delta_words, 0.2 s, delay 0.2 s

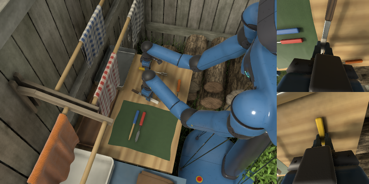R -3 1407 1058, 0 100 0, 32 0 95, 17. L 1 1366 814, 0 100 0, 53 0 85, 17. Base. Camera 1423, -4 85 53, 100 5 0

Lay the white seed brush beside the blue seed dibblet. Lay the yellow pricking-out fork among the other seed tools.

R right 0 tipaway 0 close 17 L left 16 near 36 cw 15 close 17 B500500500
